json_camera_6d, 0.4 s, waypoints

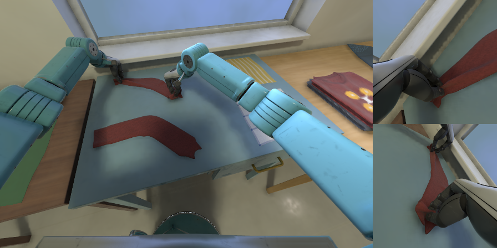R -57 -144 603, 0 58 82, -72 -56 40, 0, tips 15 34 124, 21 47 124, 8 47 124. L -331 -227 662, 0 58 82, -1 82 -58, 0, tips 16 -35 125, 21 -49 125, 7 -50 125. Base. Head 0 54. Camera 1210, 0 -58 -81
{"right": {"position": [-0.057, -0.144, 0.603], "rotation": [-0.690, 0.591, -0.417, -0.724, -0.561, 0.402], "gripper": 0.000, "thumb": [0.015, 0.034, 0.124], "index": [0.021, 0.047, 0.124], "middle": [0.008, 0.047, 0.124]}, "left": {"position": [-0.331, -0.227, 0.662], "rotation": [1.000, 0.009, -0.008, -0.012, 0.816, -0.578], "gripper": 0.000, "thumb": [0.016, -0.035, 0.125], "index": [0.021, -0.049, 0.125], "middle": [0.007, -0.050, 0.125]}, "base": [0.000, 0.000, 0.000], "head": [-0.001, 0.949]}

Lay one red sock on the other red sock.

{"right": {"position": [-0.055, -0.150, 0.580], "rotation": [-0.691, 0.589, -0.418, -0.723, -0.559, 0.407], "gripper": 0.000, "thumb": [0.019, 0.063, 0.111], "index": [0.019, 0.028, 0.114], "middle": [0.005, 0.037, 0.120]}, "left": {"position": [-0.329, -0.233, 0.627], "rotation": [1.000, 0.004, -0.005, -0.006, 0.812, -0.583], "gripper": 0.000, "thumb": [0.019, -0.068, 0.110], "index": [0.018, -0.029, 0.115], "middle": [0.005, -0.040, 0.120]}, "base": [0.000, 0.000, 0.000], "head": [0.001, 0.948]}
